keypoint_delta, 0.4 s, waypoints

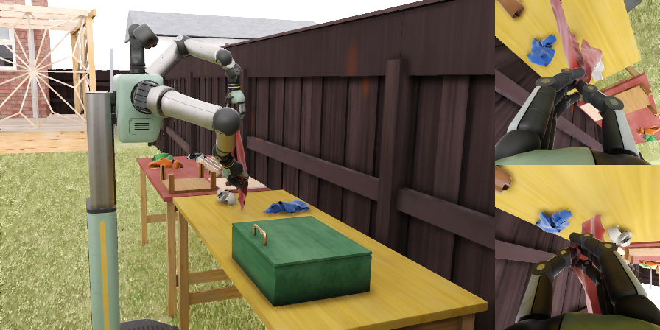R -22 452 2056, 36 69 63, -93 21 30, 0, tips 0 -9 146, 23 -3 145, 0 8 149, -23 -4 145. L -52 189 2241, 6 100 7, -93 4 36, 0, tips 0 7 145, 23 2 145, 0 -8 149, -23 0 145. Base. Camera 634, 0 18 98, 100 -1 0

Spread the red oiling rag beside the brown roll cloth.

R526477478491517487490519483t500510496i500500500m500489496r500500500 L501519501509499506507498501t500493497i500500500m500510496r500500500 B500500500
